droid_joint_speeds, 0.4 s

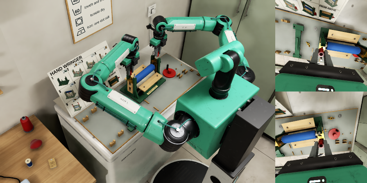R joints 100 41 -89 100 -82 96 -128, 592 -194 221, 0 0 -100, 12 -99 0, 19. L joints 106 23 -97 95 -76 88 -102, 578 42 219, 0 0 -100, 12 -99 0, 19. Torso joints 628. Camera -268 775 1267, 49 -46 -74, -67 -74 2

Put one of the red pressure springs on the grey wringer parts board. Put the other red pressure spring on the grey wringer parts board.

[-0.06, 0.32, -0.02, 0.54, -0.03, -0.08, 0.21, 1.00, -0.13, 0.19, -0.06, -0.19, -0.13, -0.03, -0.38, 1.00, -0.005]
